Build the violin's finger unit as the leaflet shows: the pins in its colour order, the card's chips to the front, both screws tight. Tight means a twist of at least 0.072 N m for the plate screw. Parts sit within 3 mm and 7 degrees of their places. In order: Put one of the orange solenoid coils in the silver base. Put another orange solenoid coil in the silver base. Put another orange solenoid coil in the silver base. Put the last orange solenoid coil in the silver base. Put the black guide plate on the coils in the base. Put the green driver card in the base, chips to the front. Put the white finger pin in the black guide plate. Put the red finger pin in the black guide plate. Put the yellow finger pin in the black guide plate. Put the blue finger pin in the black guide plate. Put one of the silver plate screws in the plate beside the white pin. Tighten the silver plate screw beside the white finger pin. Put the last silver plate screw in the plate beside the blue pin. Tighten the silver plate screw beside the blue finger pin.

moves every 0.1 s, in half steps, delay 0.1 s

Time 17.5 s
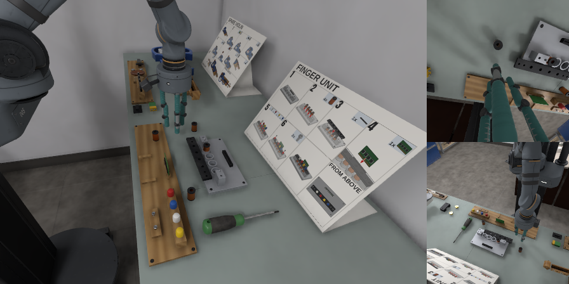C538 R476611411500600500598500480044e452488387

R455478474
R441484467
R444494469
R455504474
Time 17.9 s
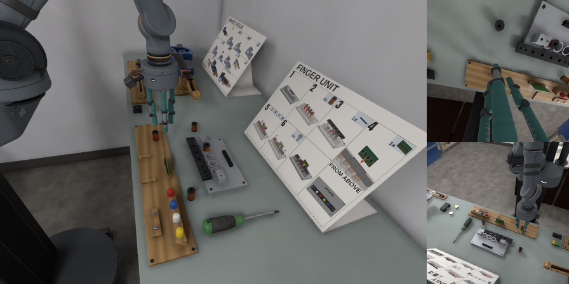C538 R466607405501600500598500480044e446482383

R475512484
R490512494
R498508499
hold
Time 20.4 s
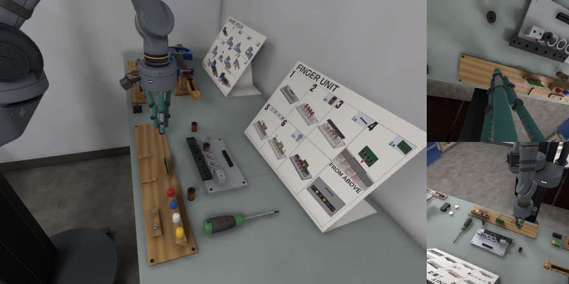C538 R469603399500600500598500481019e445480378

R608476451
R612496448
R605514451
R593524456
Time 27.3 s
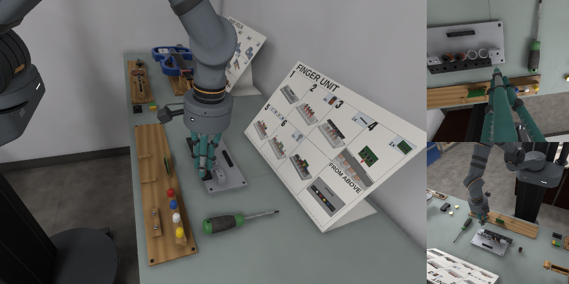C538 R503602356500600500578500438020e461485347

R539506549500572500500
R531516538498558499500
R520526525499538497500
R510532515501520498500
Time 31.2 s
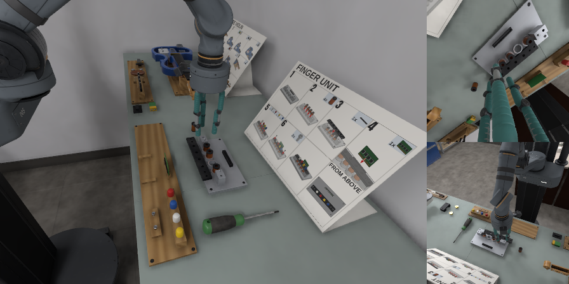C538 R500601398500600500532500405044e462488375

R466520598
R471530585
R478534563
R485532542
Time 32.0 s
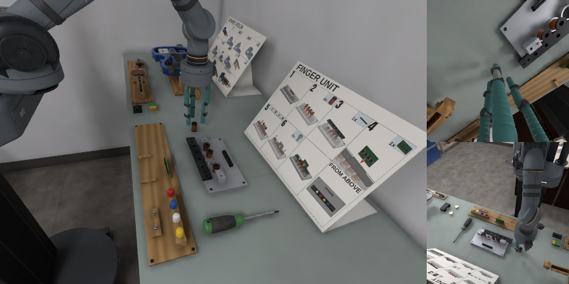C538 R491611423500600500532500405044e460494395

hold
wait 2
R503506499500500500489
R503512499
R500520500
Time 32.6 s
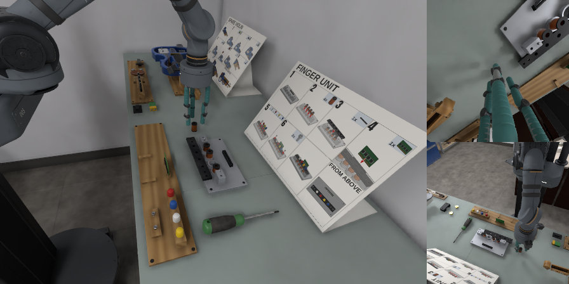C538 R491611422500600500532500405044e460495395

R500524500
R500522500
R502516501500500500479
R500508500
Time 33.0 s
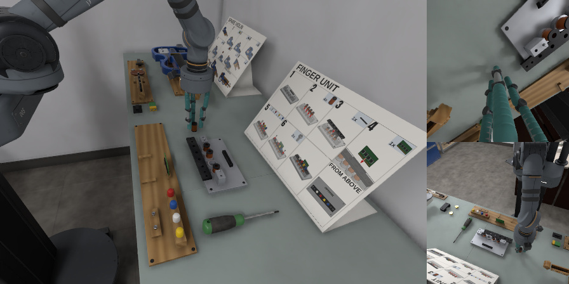C538 R492616422500600500532500405033e462498396

hold
hold
hold
hold
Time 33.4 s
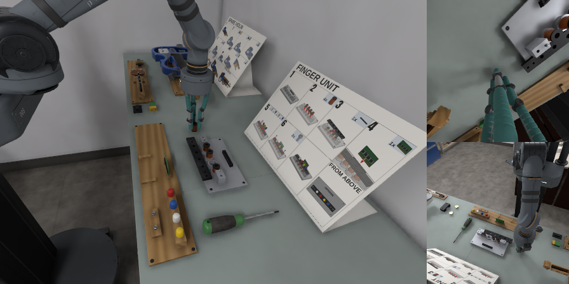C538 R492617422500600500532500405020e462498397

R500498500
R502490497500498500490
R503478490
R508458474500494500500
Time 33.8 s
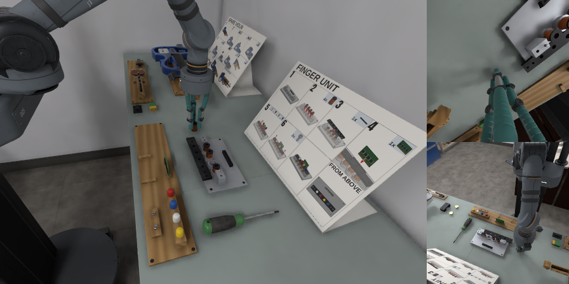C538 R492616422500600500533500406019e462498396

R516440456500486500500
R524434433500480500500
R528438417499474502500
R534454402499470502500
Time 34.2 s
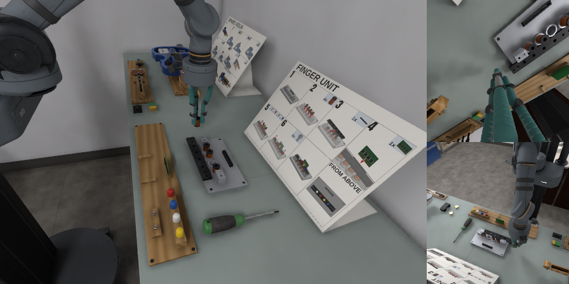C538 R495605413501600500542500409019e460490387

R537472394499468502500
R538494393499468502500
R537510397500468500500
R530526414500472500500
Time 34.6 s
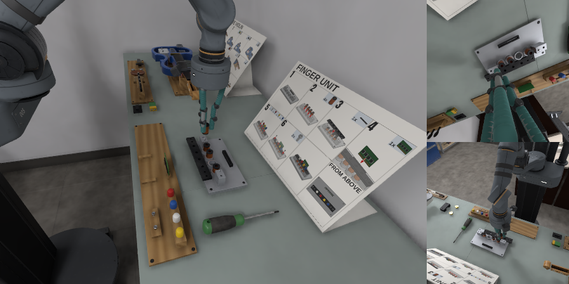C538 R503598391500600500562500422019e461486371

R525534436498478499500
R517538457498486499500
R509534475501492498500e515522481
R504524489e508518486
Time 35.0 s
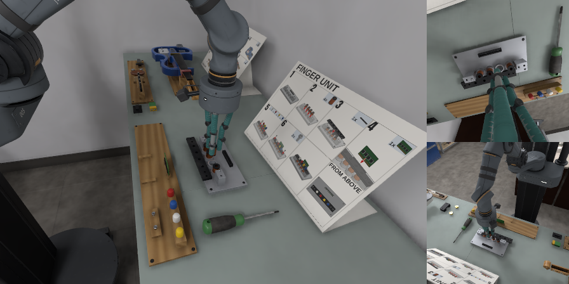C538 R508605375499600500574500433019e467491362

R502514497
R499506502
R499502502
hold
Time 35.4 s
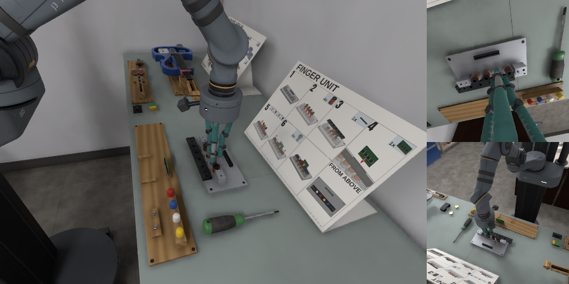C538 R509609374500600500575500434019e468493360

hold
hold
hold
R499504502
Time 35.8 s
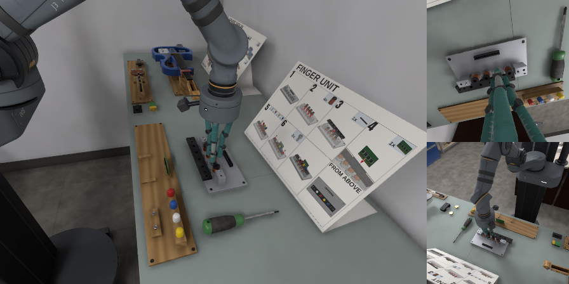C538 R509609374500600500575500434019e468493360

R499506502498500499500
R500512500
R498518499
R500518500
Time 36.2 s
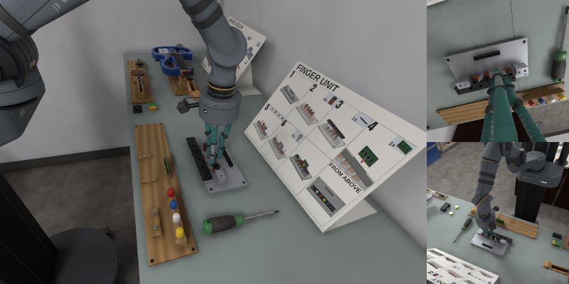C538 R509611374500600500575499434019e469494361

R500516500
R500510500
R500506500
hold
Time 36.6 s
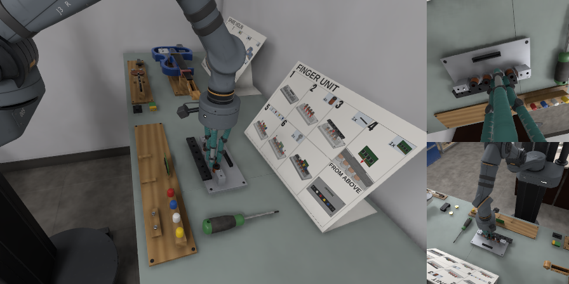C538 R509614374500600500575499434019e470496362

hold
hold
R500500500499500502510
R500500500499500502505
hold
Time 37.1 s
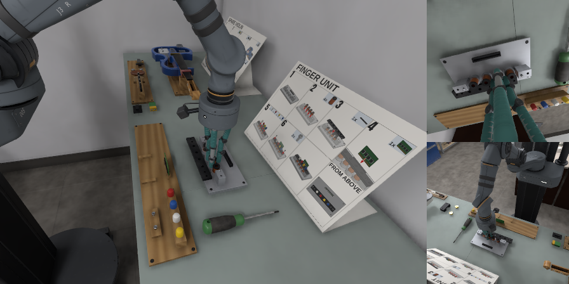C538 R509614374500600499575500434021e470496362

hold
R500496500
R500484500
R498472499500496500500
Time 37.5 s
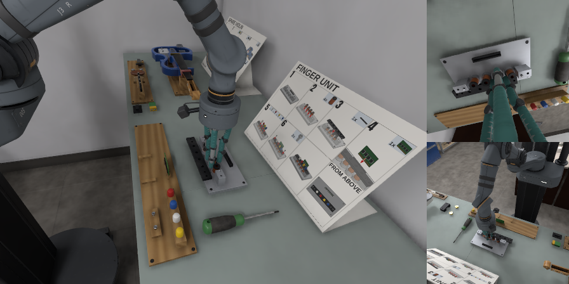C538 R509614374500600499575500434024e470496362

R495464502501488498500
R491470504500474500494
R483486506500458500500
R475498511500440500500
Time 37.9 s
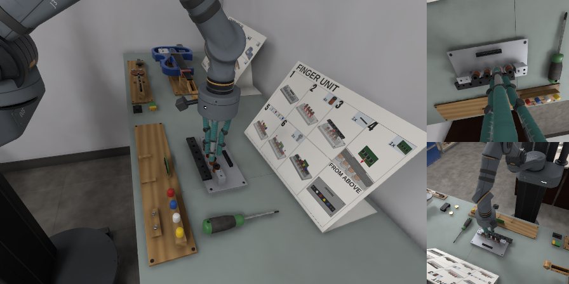C538 R508607374500600500582499442023e467492361

R469500515500422500500
R468500516499416502500
R469504515501420503500
R474514510502432501500
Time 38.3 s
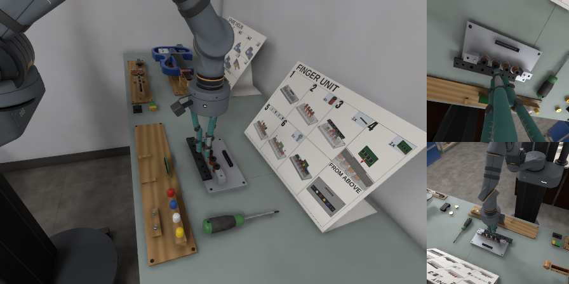C538 R501607377501600499600499492018e463489362

R480522507500450500500
R488524505500468500500
R494518503500486500500
R499510502500496500500
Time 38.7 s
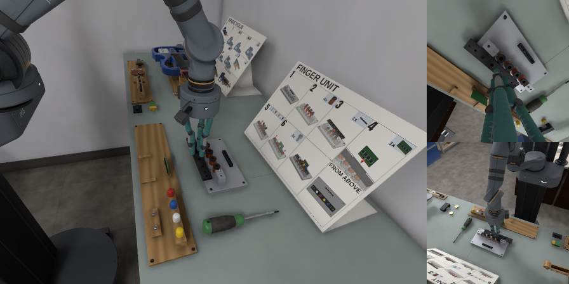C538 R497611379501600500595499532018e463490364

R500504500
hold
hold
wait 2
R500506500
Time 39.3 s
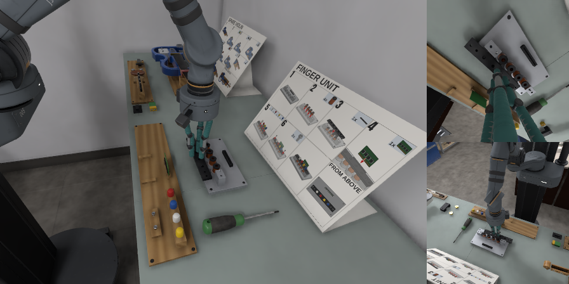C538 R497612379501600500594499534018e463491364

R500510500501502503500
R500516500
R500520500500500500500
R500516500
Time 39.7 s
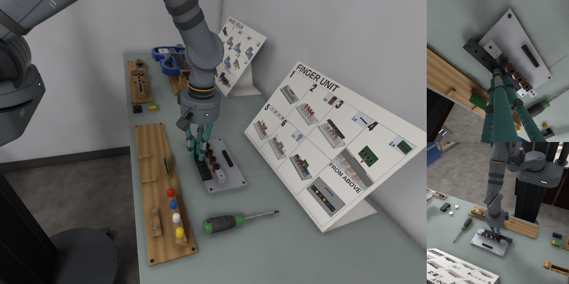C538 R497615379500600500594501533018e465493364

R500510500
R499508502
R499508506
R496508511
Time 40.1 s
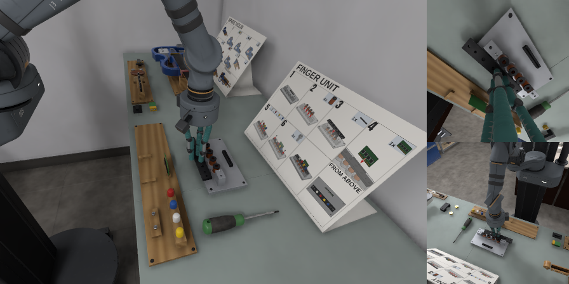C538 R497616379500600500594500533018e465494365

R495508518
R491508520
R492508523
R491508525
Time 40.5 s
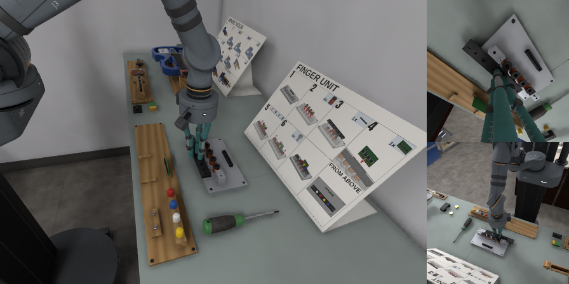C538 R496616383501600500594499533018e465494367

R490508526
R489508528
R489508528
R491508527
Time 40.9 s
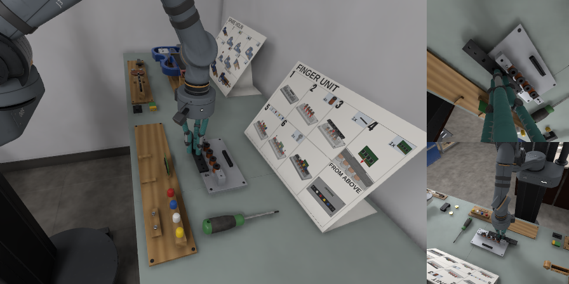C538 R494616388501600500594499533018e464494370

R492508526
R493508521
R493508517
R495508513
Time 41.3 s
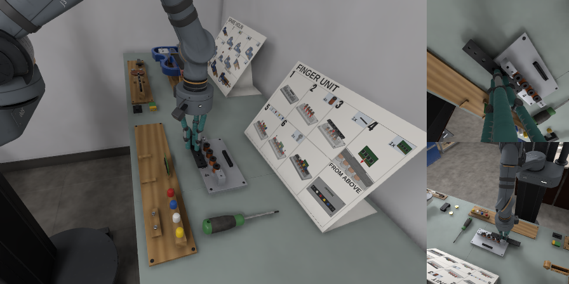C538 R493616392501600500594499533018e463494374

R496508511
hold
R496506503
R497500501
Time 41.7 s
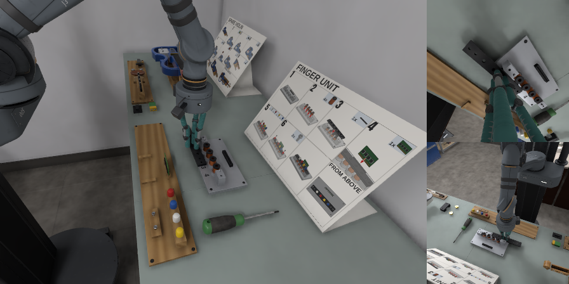C538 R492616394501600500594499533018e463494375

R497494501
R499486502
R500476500
R500468500500502500500
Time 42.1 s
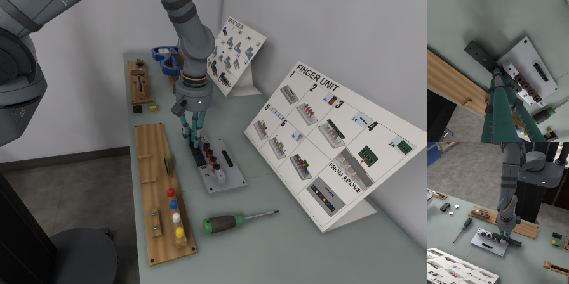C538 R492614394500600500594500533018e462493375

R499464502500508500538
R498474503500520500500
R498488508500534500500
R498498512499550502500
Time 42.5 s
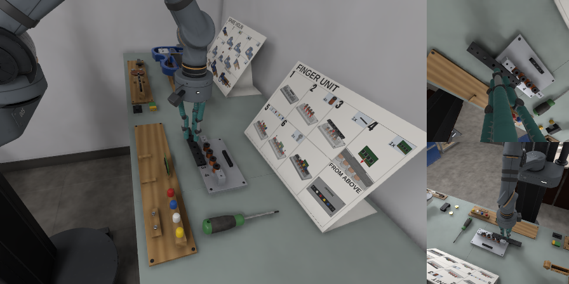C538 R492607395500600500597500523025e459488374

R496500516499564502500
R493500517500576500500
R492500518500580500500
R493502517500572500500
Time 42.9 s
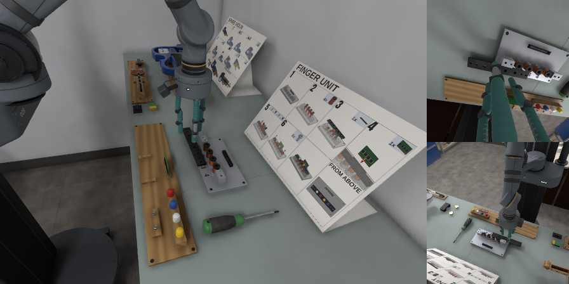C538 R490607398500600500596500472056e459488376

R495508513498560499500
R497514510498542499500
R498520508500524500500
R499518502500512500500
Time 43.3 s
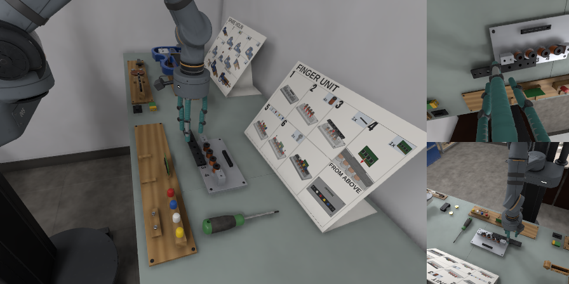C538 R489609401500600500578500437056e459489380

R500514500
hold
R500502500
hold
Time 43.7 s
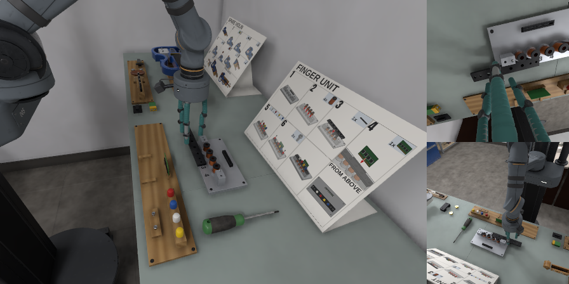C538 R489612401500600500576500435056e460490381

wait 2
R498506499501498498496
R498514499501496498500e500510496
R498520499
R501522498
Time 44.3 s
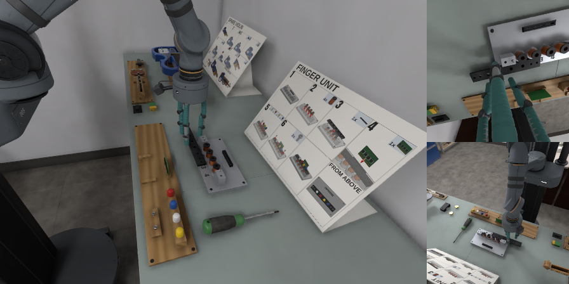C538 R489613401501600500577500436052e460491380

R500518500
R500512500
hold
hold
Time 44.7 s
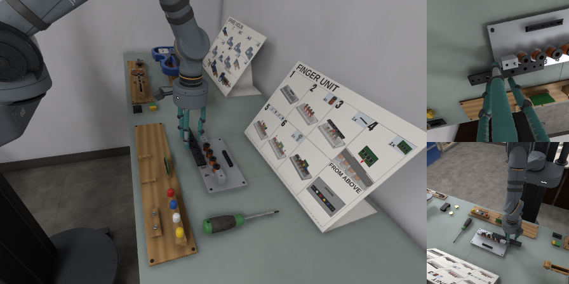C538 R489617401500600500577500436052e462494381

R500500500502500501479
hold
hold
hold
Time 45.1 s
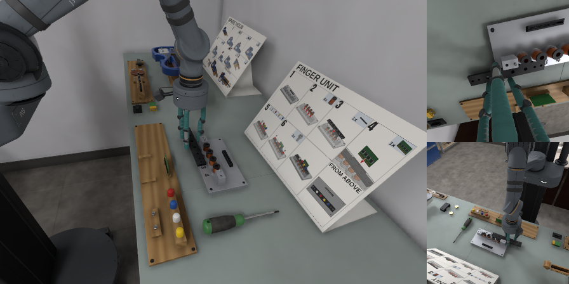C538 R489617401500600501577500436048e462494381

hold
hold
hold
hold
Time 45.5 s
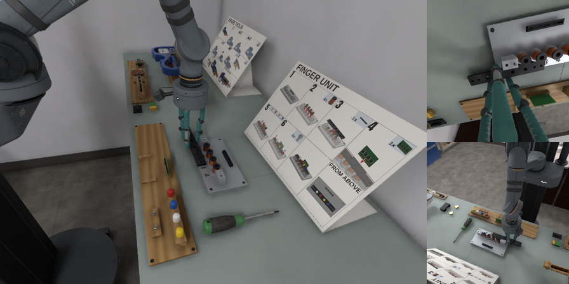C538 R489617401500600501577500436041e462494381

R500498500
R500488500
R500474500
R501456498
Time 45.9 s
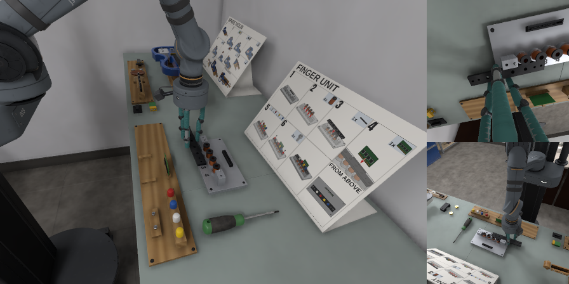C538 R489616401500600501577500436041e461493380

R504442493
R516446479
R531462462
R548482444499502502500
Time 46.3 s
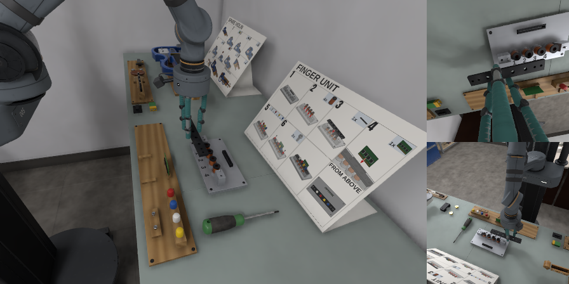C538 R491605399500600501577500436041e458487376

R556494433500504500500
R549506441
R536510456498502499500
R520512477
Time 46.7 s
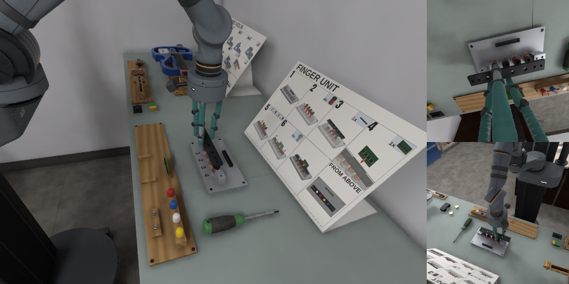C538 R501603386499600501576501435040e462488367

R507514492
hold
R500502500
hold
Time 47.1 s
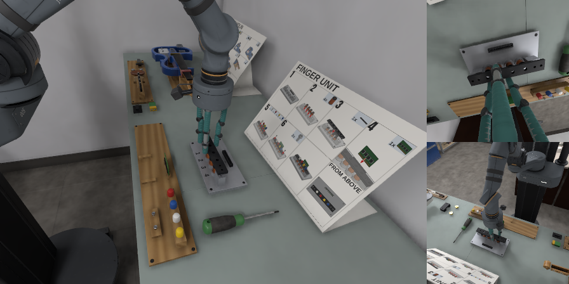C538 R504606383500600500576500435040e465490366

hold
hold
R502502501500502500500
R503506499
R501512498
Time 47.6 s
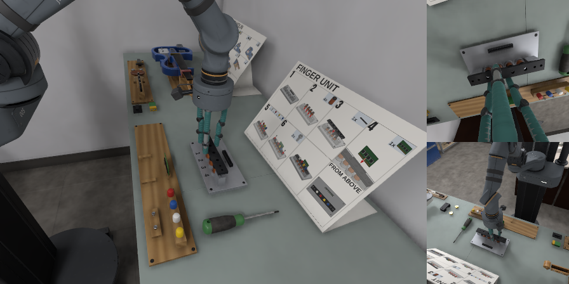C538 R504606383500600500575500434040e465491366

R500516500
R500514500
R502510501
R502506501
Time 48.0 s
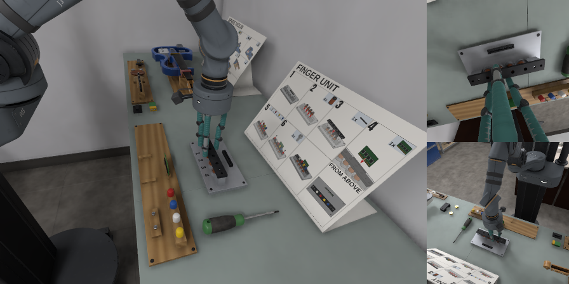C538 R504609383500600500575500434040e466492367

hold
hold
R502504501500500500511
hold
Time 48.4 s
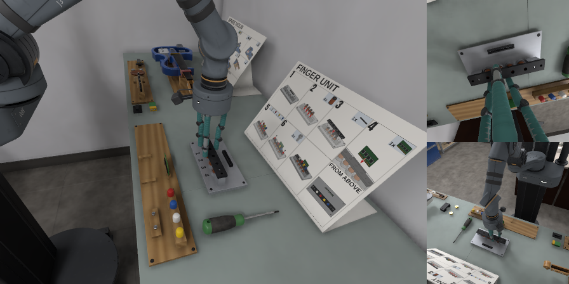C538 R504609383500600500575500434041e466492367

hold
hold
R498494499
R498482499
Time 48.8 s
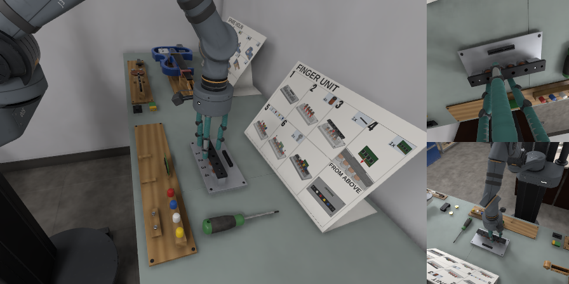C538 R504610383500600500575500434052e467493367

R491472495500500500470
R481464489
R462470478
R442482468
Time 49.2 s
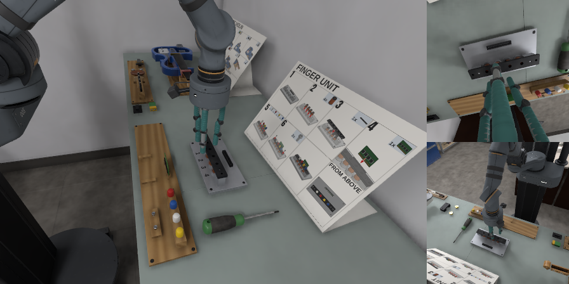C538 R501603381500600501575500434042e463488365

R429494460
R419500452
R425506458
R442514468
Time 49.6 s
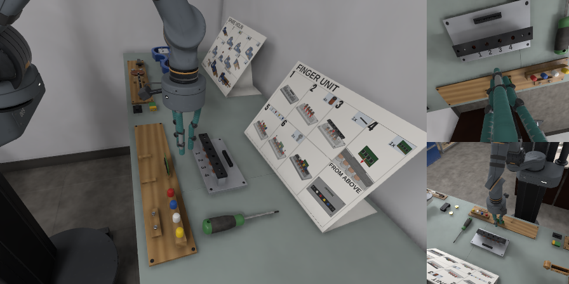C538 R485602372501600501575500434022e454481359

R465518480499500502500
R486516492
R497510498
R498504499
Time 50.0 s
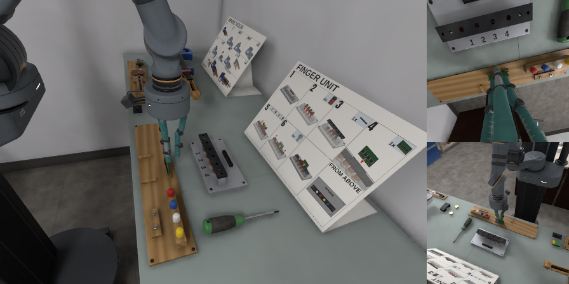C538 R479606368501600500575500434022e452479356

hold
hold
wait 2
R494502499
R486504497
